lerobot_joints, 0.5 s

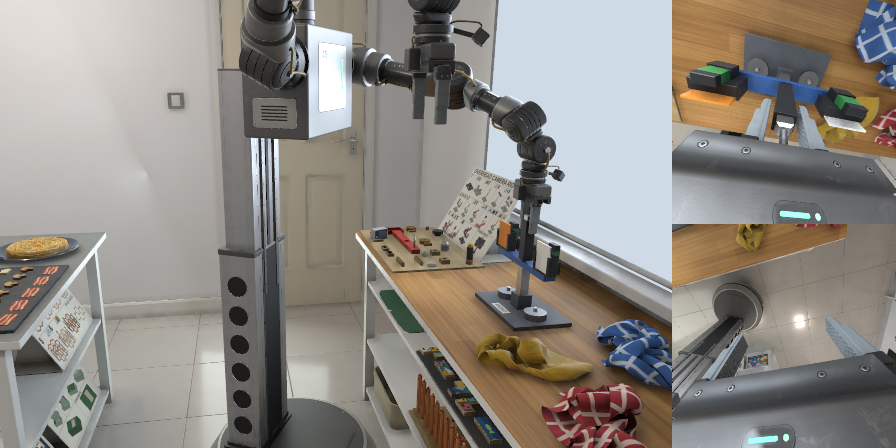R joints -28 138 27 110 -64 34 113, 460 -420 557, 0 0 -100, 48 -88 0, 110. L joints 84 -12 -135 31 -59 32 -7, 655 73 240, 0 0 -100, 48 -88 0, 35. Torso joints 930. Base. Camera 630 -1441 629, -31 92 -26, 95 32 0
{"right_j1.pos": -28.0, "right_j2.pos": 137.9, "right_j3.pos": 26.9, "right_j4.pos": 110.2, "right_j5.pos": -63.7, "right_j6.pos": 34.2, "right_j7.pos": 112.9, "right_grip.pos": 100, "left_j1.pos": 84.5, "left_j2.pos": -12.2, "left_j3.pos": -134.6, "left_j4.pos": 31.0, "left_j5.pos": -59.1, "left_j6.pos": 32.4, "left_j7.pos": -7.0, "left_grip.pos": 32, "t1.pos": 929.5, "forward.pos": 0.0, "left.pos": 0.0, "turn_left.pos": 0.0}

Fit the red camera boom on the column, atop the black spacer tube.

{"right_j1.pos": -28.0, "right_j2.pos": 137.9, "right_j3.pos": 26.9, "right_j4.pos": 110.2, "right_j5.pos": -63.7, "right_j6.pos": 34.2, "right_j7.pos": 112.9, "right_grip.pos": 100, "left_j1.pos": 91.6, "left_j2.pos": -7.3, "left_j3.pos": -126.8, "left_j4.pos": 42.5, "left_j5.pos": -64.2, "left_j6.pos": 27.4, "left_j7.pos": -5.9, "left_grip.pos": 32, "t1.pos": 929.6, "forward.pos": 0.1, "left.pos": 0.0, "turn_left.pos": 0.0}
